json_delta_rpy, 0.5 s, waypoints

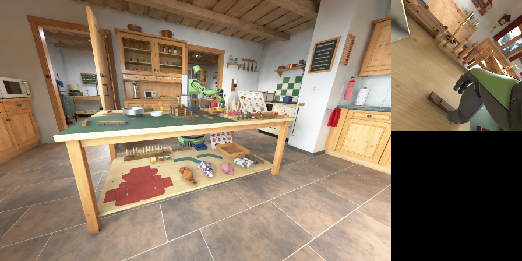R 509 -708 832, -19 -9 -98, 43 -90 0, 50, tips 15 14 124, 24 79 125, 7 79 125, -10 40 66. Base. Camera 490 -2374 988, -16 95 -27, 98 18 2

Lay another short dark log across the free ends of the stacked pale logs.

{"arm": {"position": {"x": 24.2, "y": 11.2, "z": -20.1}, "rotation": {"roll": 3.1, "pitch": -4.2, "yaw": -0.2}, "thumb": {"thumb_x": 0.1, "thumb_y": 0.1, "thumb_z": 0.0}, "index": {"index_x": 0.2, "index_y": 0.3, "index_z": -0.5}, "middle": {"middle_x": 0.0, "middle_y": 0.1, "middle_z": 0.0}, "ring": {"ring_x": -0.5, "ring_y": 0.6, "ring_z": 0.1}}, "base": {"forward": -0.1, "left": 0.0, "turn_left": 0.0}}
